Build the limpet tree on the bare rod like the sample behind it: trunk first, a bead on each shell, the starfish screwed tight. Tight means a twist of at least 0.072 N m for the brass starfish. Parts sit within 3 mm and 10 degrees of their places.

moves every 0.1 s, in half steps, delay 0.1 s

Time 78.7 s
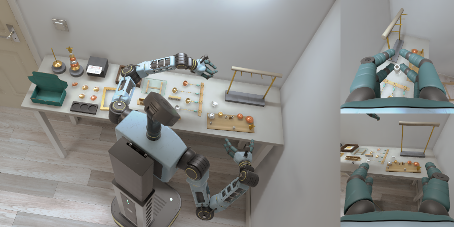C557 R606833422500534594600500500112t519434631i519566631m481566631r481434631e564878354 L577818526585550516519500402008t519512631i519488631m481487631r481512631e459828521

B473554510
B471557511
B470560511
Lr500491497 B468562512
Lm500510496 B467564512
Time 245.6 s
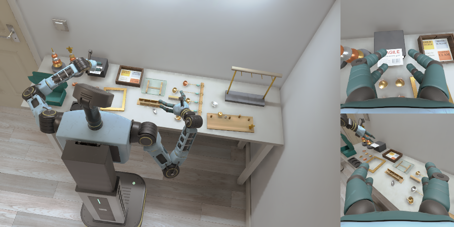C557 R527833484453534582587500550112t519434631i519566631m481566631r481434631e527877405 L411863565515574565597500477043t519530631i519471631m481471631r481530631e340842486

L574512496502514500500
L544506496
hold
L507500497500502498500
hold
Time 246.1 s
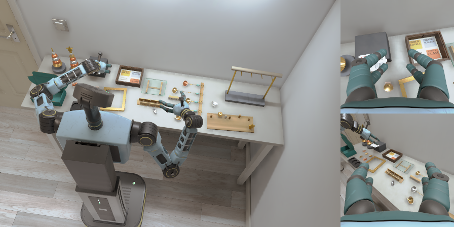C557 R527833484453534581587500550112t519434631i519566631m481566631r481434631e527877404 L423865564520574565595501470043t519530631i519471631m481471631r481530631e349844491

hold
hold
hold
hold
L496500497
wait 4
B501497494
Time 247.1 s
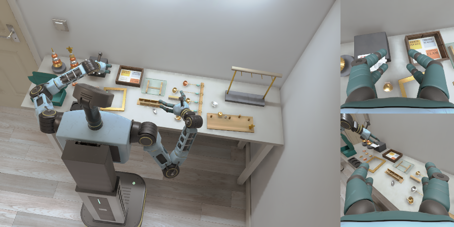C557 R527833484453534581587500550112t519434631i519566631m481566631r481434631e527877404 L423865564521574564595500470043t519530631i519471631m481471631r481530631e348844490

B503493484
B505488472
B506483461
B508478450
B509475442
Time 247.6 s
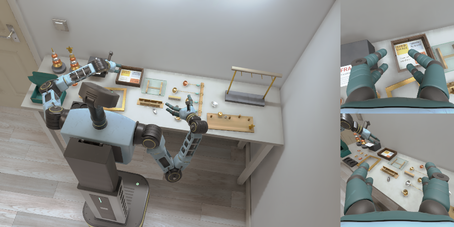C557 R542833475463534586592500540112t519434631i519566631m481566631r481434631e533877396 L448865567528574562591500459043t519530631i519471631m481471631r481530631e366844502

B510472434
L498498498 B510469428
B511466424
B511465422
B512465420
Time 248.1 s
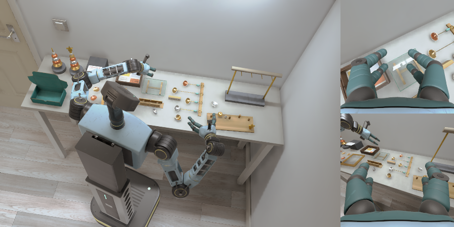C557 R570833451484534593599500517112t519434631i519566631m481566631r481434631e541877378 L500865562542574553579500439043t519530631i519471631m481471631r481530631e399844517

B511466421
B511467424
B510469429
B510472435
B509475442
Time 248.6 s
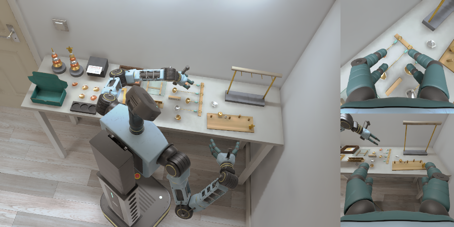C557 R594833414510534594599500489112t519434631i519566631m481566631r481434631e546877353 L558865540555574540559500419043t519530631i519471631m481471631r481530631e450844525

B508479451
B506483461
B504488473
L496498501 B502493484
hold
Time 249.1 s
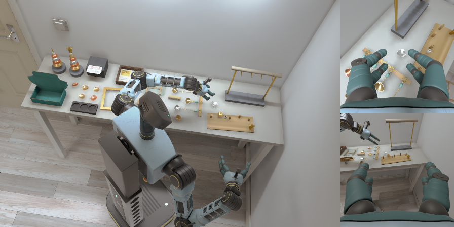C557 R603833392524534591597500474112t519434631i519566631m481566631r481434631e546877337 L586865522560574531546500411043t519530631i519471631m481471631r481530631e479844524

hold
hold
hold
hold
hold
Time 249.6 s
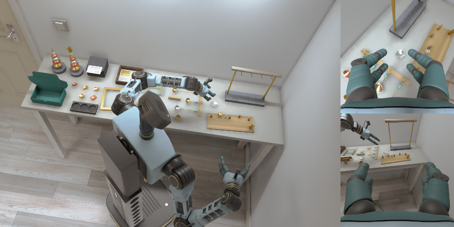C557 R603833392525534591596500474112t519434631i519566631m481566631r481434631e546877336 L586865522560574531546500411043t519530631i519471631m481471631r481530631e481844523

hold
hold
L508506491500502500500
L522514482500506500500
L546528464500512500500
L565540450500516500500
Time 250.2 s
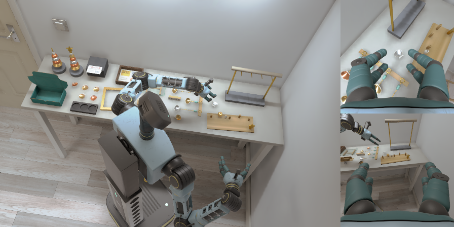C557 R603833392525534591596500474112t519434631i519566631m481566631r481434631e546877336 L588866521561574530544500410043t519530631i519471631m481471631r481530631e482844523

L578552438500520500500
L583560433500520500500
L578562438500516500500e563516457
L566560446500512498500e555512460
L551552457
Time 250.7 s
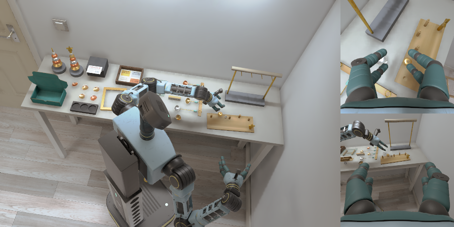C557 R603833392525534591596500474112t519434631i519566631m481566631r481434631e546877336 L605878508563574522533500406043t519530631i519471631m481471631r481530631e496848514

L537542467500504498500
L523528478
hold
hold
hold
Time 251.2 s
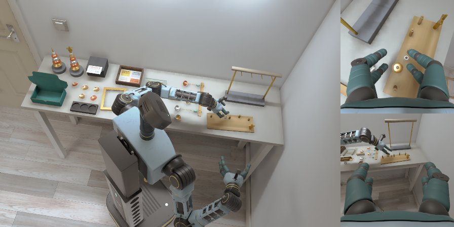C557 R603833392525534591596500474112t519434631i519566631m481566631r481434631e546877336 L610883504564574521531500405043t519530631i519471631m481471631r481530631e500850510

hold
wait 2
L496510499
L496522499
L496530499
L496532499
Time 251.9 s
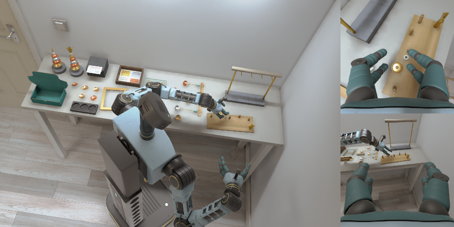C557 R603833392525534591596500474112t519434631i519566631m481566631r481434631e546877336 L610886504564574521531500405043t519530631i519471631m481471631r481530631e500851510

L496530499
L496526499
L498518500
hold
hold
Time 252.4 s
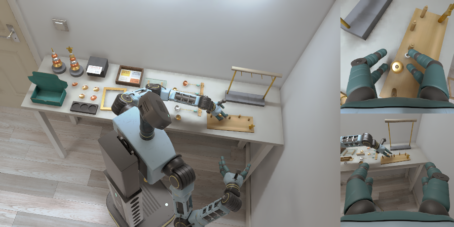C557 R603833392525534591596500474112t519434631i519566631m481566631r481434631e546877336 L610891504564574521531500405043t519530631i519471631m481471631r481530631e500853509

Lt500495500i500506500m500505500r500495500
hold
Lt500495500i500506500m500505500r500495500
Lt500495500i500505500m500505500r500494500
Lt500495500m500505500r500494500
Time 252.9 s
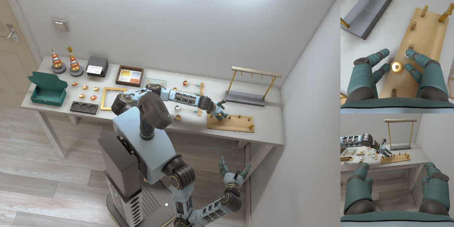C557 R603833392525534591596500474112t519434631i519566631m481566631r481434631e546877336 L610891504564574521531500405030t519524631i519477631m481476631r481524631e500853509

Lt500497499i500506498m500506498r500494498
Lt500494498i500511497m500511497r500489497
Lt500491497i500516494m500516494r500484494
hold
Lt500504502i500493503m500501501r500499501
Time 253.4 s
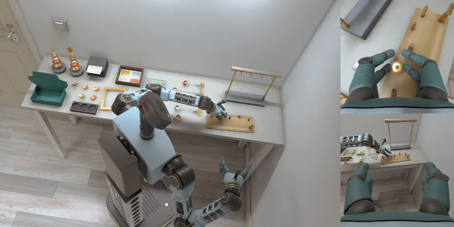C557 R603833392525534591596500474112t519434631i519566631m481566631r481434631e546877336 L610891504564574521531500405009t519515629i519490628m481480630r481520630e500853509

Li500488504r500505502
Lm500492503r500508503
Lr500504501
Lm500498500
hold
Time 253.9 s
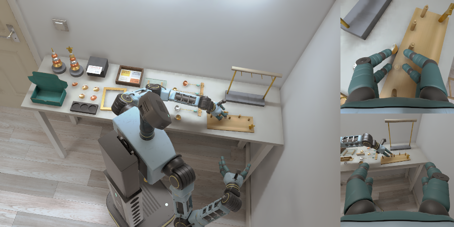C557 R603833392525534591596500474112t519434631i519566631m481566631r481434631e546877336 L610891504564574521531500405023t519520631i519481631m481480631r481520631e500853509

hold
hold
hold
hold
hold
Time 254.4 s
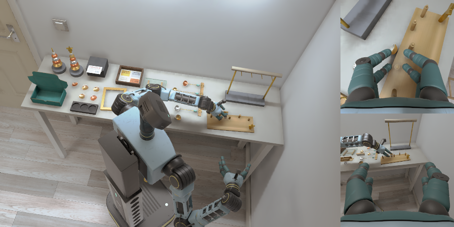C557 R603833392525534591596500474112t519434631i519566631m481566631r481434631e546877336 L610891504564574521531500405024t519520631i519480631m481480631r481520631e500853509

hold
hold
hold
hold
hold
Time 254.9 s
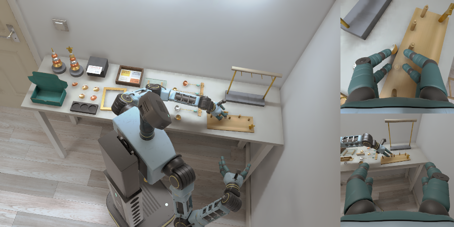C557 R603833392525534591596500474112t519434631i519566631m481566631r481434631e546877336 L610891504564574521531500405024t519520631i519480631m481480631r481520631e500853509

L496488501
L496474501
L491452506
L483434515500498500500e496474522
L465418534500492500500e481470535
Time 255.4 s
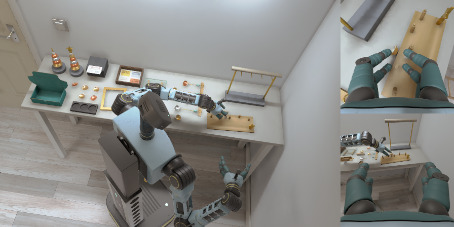C557 R603833392525534591596500474112t519434631i519566631m481566631r481434631e546877336 L610887504564574521531500405024t519520631i519480631m481480631r481520631e500852509

L447410553500488500500e465468544
L431408570500484500500e452470548
L421408578500484500500e444468548
L419410582500482500500e442466546
L417410581500482502500
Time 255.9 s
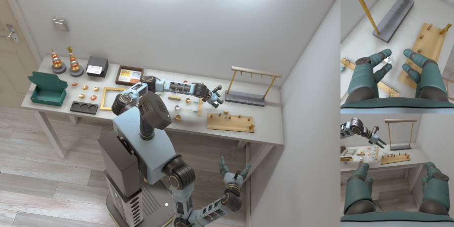C557 R603833392525534591596500474112t519434631i519566631m481566631r481434631e546877336 L597868517562574527540500408024t519520631i519480631m481480631r481520631e490845519

L417410581500482502500
L417410581500482502500
L417410581500482500500
L417410581500482500500
L419414580500482500500e448458524
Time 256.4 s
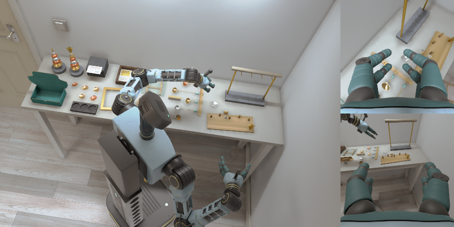C557 R603833392525534591596500474112t519434631i519566631m481566631r481434631e546877336 L582851533558574534551500414024t519520631i519480631m481480631r481520631e479838526

L426420573500484500500
L439434559500486500500
L455450544500490502500
L472470527
L485484513
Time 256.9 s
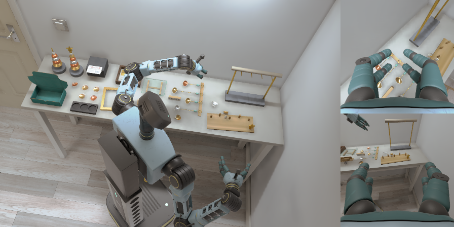C557 R603833392525534591596500474112t519434631i519566631m481566631r481434631e546877336 L570839544555574538558499418024t519520631i519480631m481480631r481520631e472833529

L493492505502498500500
hold
hold
hold
L502506488t500506500i500493500m500494500r500506500
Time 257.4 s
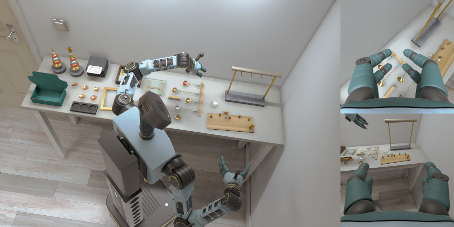C557 R603833392525534591596500474112t519434631i519566631m481566631r481434631e546877336 L570838545554574539558500419024t519520631i519480631m481480631r481520631e472832529

L511514474500498500500t500508500i500491500m500492500r500509500
L522526449498496500500
L532538429498494502500
L540550410498492502500m500498500
L546556399498492502500e563524478
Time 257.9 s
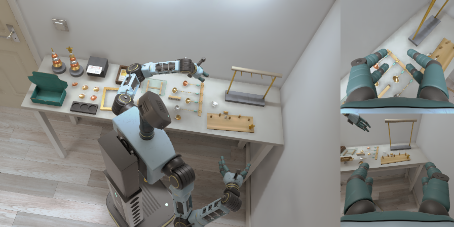C557 R603833392525534591596500474112t519434631i519566631m481566631r481434631e546877336 L574844536553575540561500420040t519528631i519472631m481472631r481529631e477835527

L550562392498492502500e569524473
L550560392498492502500
L547560395498492502500
L544554403498494502500
L534544421500496502500
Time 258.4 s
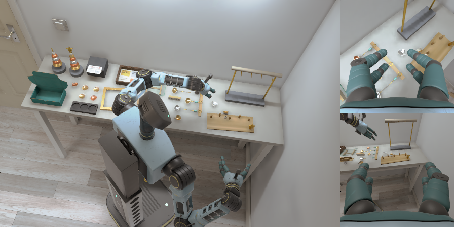C557 R603833392525534591596500474112t519434631i519566631m481566631r481434631e546877336 L583855517550576542565500424041t519528631i519472631m481472631r481529631e488839522

L524532440500496502500
L513520464
hold
hold
hold
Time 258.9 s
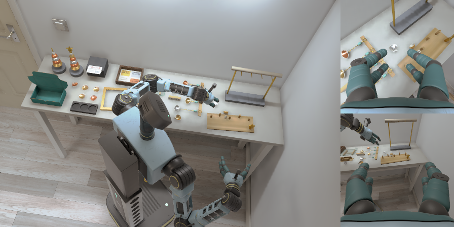C557 R603833392525534591596500474112t519434631i519566631m481566631r481434631e546877336 L588860508548576543566500425041t519528631i519472631m481472631r481529631e497842517

hold
B500499501
B503494508
B509485521
B516474536
B523464549
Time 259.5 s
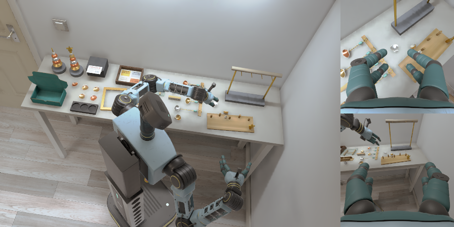C557 R606832395521534592597500478112t519434631i519566631m481566631r481434631e556877337 L587860510547576545569500428041t519528631i519472631m481472631r481529631e497842515

B528455560
B532450567
B534448572
B535447573
B533449571
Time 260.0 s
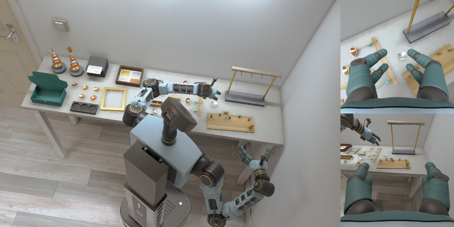C557 R633833413501534594600500498112t519434631i519566631m481566631r481434631e591877345 L589860521536576554583500444041t519528631i519472631m481472631r481529631e499842508

B530453565
B526459557
B521467545
B514477531
B507489516
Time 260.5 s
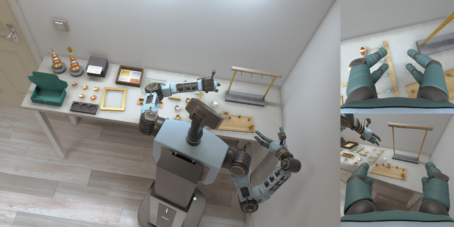C557 R654833439480534592598500521112t519434631i519566631m481566631r481434631e629877363 L588860534523577560593500464041t519528631i519472631m481472631r481529631e502842501

hold
L493496496
hold
hold
hold
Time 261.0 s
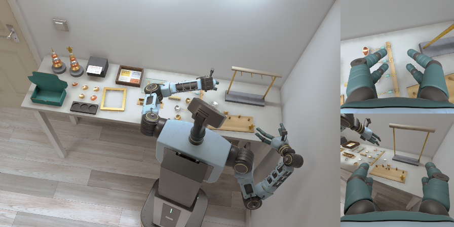C557 R655833442478534591597500524112t519434631i519566631m481566631r481434631e633877365 L586860536521576561594500467041t519528631i519472631m481472631r481529631e502842500

hold
hold
hold
hold
hold
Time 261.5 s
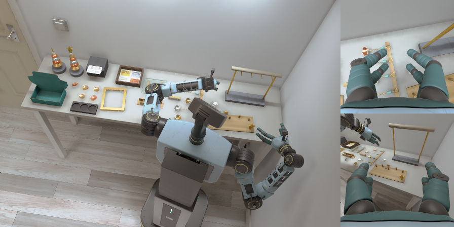C557 R656833442478534591597500524112t519434631i519566631m481566631r481434631e633877365 L587860536521576561594500467041t519528631i519472631m481472631r481529631e502842500

L500500498
L510506492500498500500
L522512482
L546526464498494500500
L567540450498492502500
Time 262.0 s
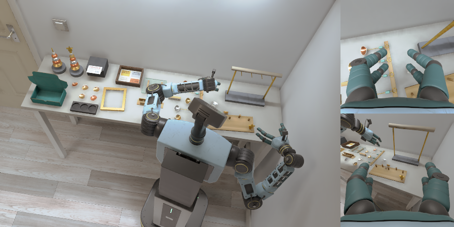C557 R656833442478534591597500524112t519434631i519566631m481566631r481434631e633877365 L589861535521577561595500468041t519528631i519472631m481472631r481529631e504843500

L586552437496490501500e593516475
L597558430496488501500e602514467
L598560428498488500500
L593562431498490500500e601530444
L581560439e587544433
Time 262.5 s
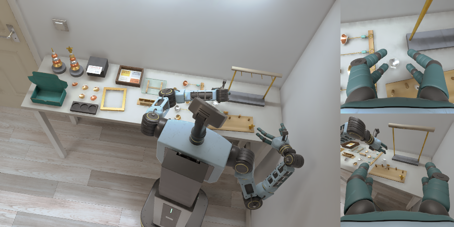C557 R656833442478534591597500524112t519434631i519566631m481566631r481434631e633877365 L606872523515578560597501475041t519528631i519472631m481472631r481529631e521846495

L567558448498496498500e573550429
L553550459e556544436
L539542469e541532449
L522528480
L511516488500500500500
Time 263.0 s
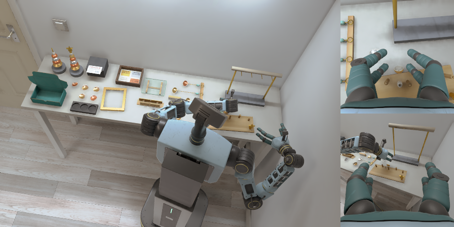C557 R656833442478534591597500524112t519434631i519566631m481566631r481434631e633877365 L619883514514579560597500478041t519528631i519472631m481472631r481529631e536854481

hold
hold
hold
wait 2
L496512497500502498500
L495524495
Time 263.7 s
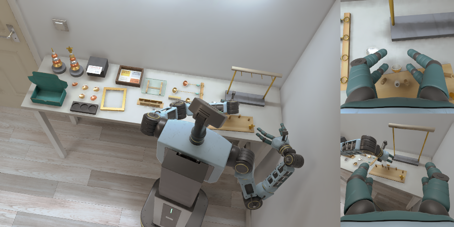C557 R656833442478534591597500524112t519434631i519566631m481566631r481434631e633877365 L619884513514579560597500478041t519528631i519472631m481472631r481529631e537854481

L493534495502504498500
L495534497
L495532497e495522485
L496530497e498522481
L496528497
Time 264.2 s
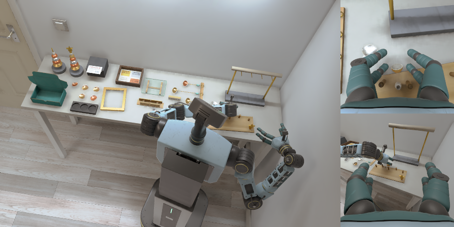C557 R656833442478534591597500524112t519434631i519566631m481566631r481434631e633877365 L619890513515578560597500476041t519528631i519472631m481472631r481529631e535857480

L496526499
hold
hold
L498502500
Lt500495500i500504500m500505500r500495500
